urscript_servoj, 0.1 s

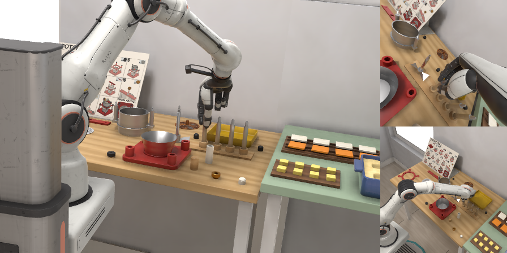R joints 33 34 85 28 50 -87, 695 -277 105, 0 0 -100, 97 26 0, 9, tips 22 51 177, 34 83 178, 9 80 178, -14 57 94, -31 56 85. Torso joints 486. Base. Camera -944 -441 596, 95 13 -30, 16 -98 8
servoj([0.5768, 0.5910, 1.4764, 0.4915, 0.8700, -1.5242])
rq_move(238)
set_thumb([0.022, 0.051, 0.177])
set_index([0.034, 0.083, 0.178])
set_middle([0.009, 0.080, 0.178])
set_ring([-0.014, 0.057, 0.094])
set_little([-0.031, 0.056, 0.085])
set_torso([0.486])
set_base([0.000, 0.000, 0.0000])

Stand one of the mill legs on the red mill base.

rq_move(243)
set_thumb([0.022, 0.050, 0.177])
set_index([0.034, 0.081, 0.178])
set_middle([0.009, 0.079, 0.178])
set_little([-0.030, 0.056, 0.085])
